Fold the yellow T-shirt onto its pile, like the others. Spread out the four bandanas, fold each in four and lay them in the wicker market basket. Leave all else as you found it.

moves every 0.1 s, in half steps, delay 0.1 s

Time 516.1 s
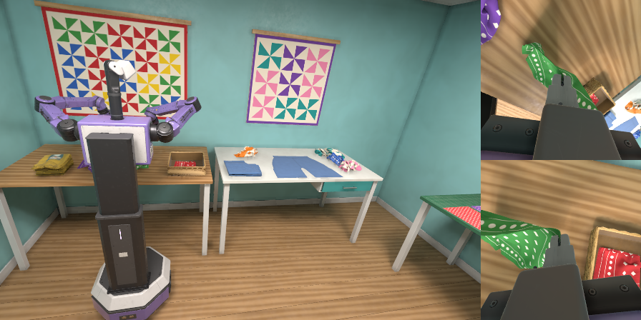C523 R338637696477575562585484551002e428573641 L265638690524593529557462573002e220583596

R484446576518488499500 L475444550504494499500
R484448574517488502500 L476446553504494499500
R484454566516490500500 L479454549502494500500
R486462557515492500500 L484460543502494500500
R490470544510494499500 L490472534
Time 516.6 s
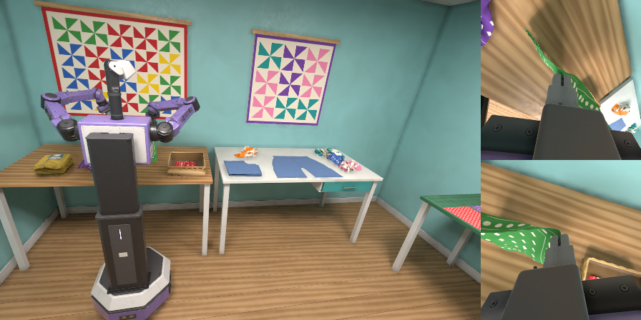C523 R334626713471567568580477556002e426572642 L260626700523592532553461575002e226580602

R494478533508494500500 L492480525
R496488517 L495488514502498500500
hold
hold
hold
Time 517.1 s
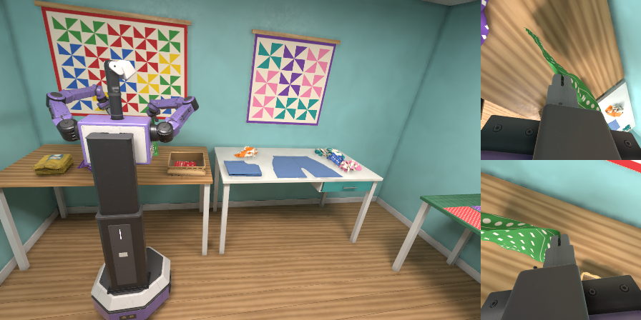C523 R332622719469563571578474557002e424572643 L258622706523592533551460576002e230579605

L500500500
hold
hold
hold
hold
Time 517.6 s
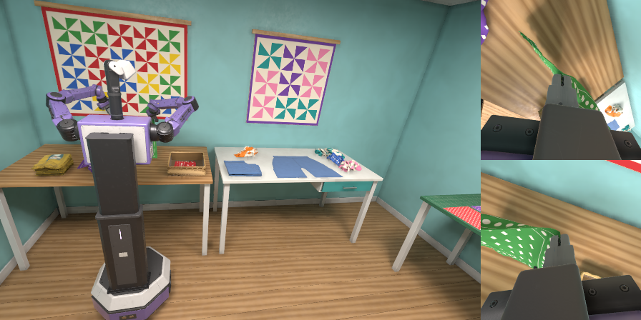C523 R332622719469563571578474557002e424572643 L258622706523591533551460576002e230579605

R500500502 L498500500
R503502505 L495502503
R504502509 L493504506
R505504511500498500500 L492504508
R503504512 L494504508
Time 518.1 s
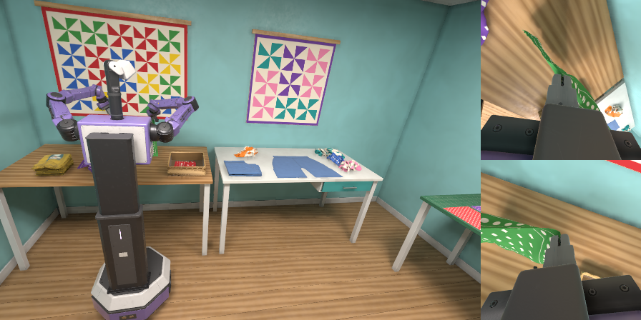C523 R333622720469563571578474557002e424573643 L257622706523591533551460576002e230580606

R504504509 L494502508
R504504509 L494502508
R504504509 L492502508
R502504510498498500500 L491504506
R502504510 L491504506
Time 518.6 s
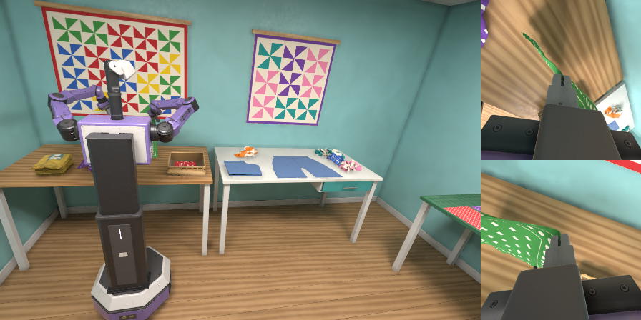C523 R334623723468563571577474558002e424574644 L256623708523591533551460576002e231580607

R503504512 L491504506
R505504511 L494504508
hold
R503502503
L498500500
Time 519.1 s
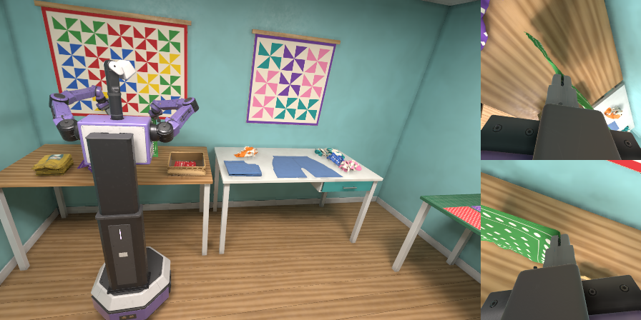C523 R334624725467564570577475559002e424575644 L254624710523591533551460576002e232581608

hold
hold
hold
hold
hold
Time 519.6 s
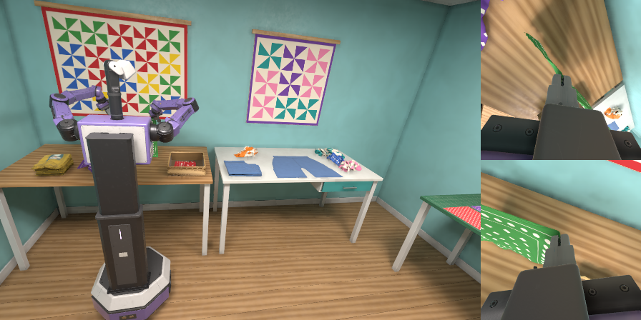C523 R334624725467564570577475559002e424575644 L254624710523591533551460576002e232581608

hold
hold
R498502509 L500502508502500501500
R496510516 L498510515
R494524518502498500500 L499524519
